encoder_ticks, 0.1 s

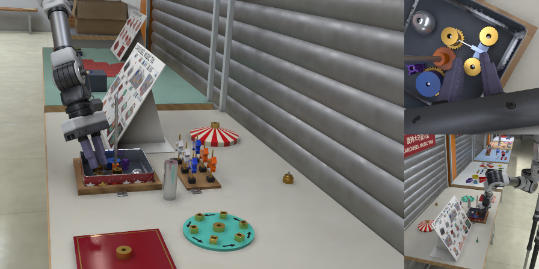R joints -54 112 129 138 136 28 122, 597 -72 47, 29 -35 -89, -76 -65 0, 22. Torso joints 678. Base. Camera 496 -1213 509, 29 90 -31, 96 -28 7
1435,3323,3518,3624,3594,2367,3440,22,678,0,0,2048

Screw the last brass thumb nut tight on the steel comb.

1452,3358,3542,3594,3476,2270,3648,0,678,0,0,2048
